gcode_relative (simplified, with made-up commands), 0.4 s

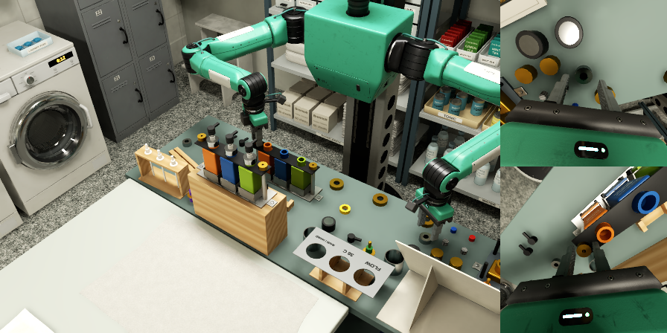R 533 -80 136, 0 1 -100, 50 87 1, 31. L 498 521 48, 1 0 -100, -50 -87 0, 52. Base. Camera 1535 810 1162, -56 -52 -65, -64 77 -7

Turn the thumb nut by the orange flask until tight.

T1 G91 G1 X0.4 Y0.5 Z-0.7 A0.0 B-0.5 C45.3 S31.3
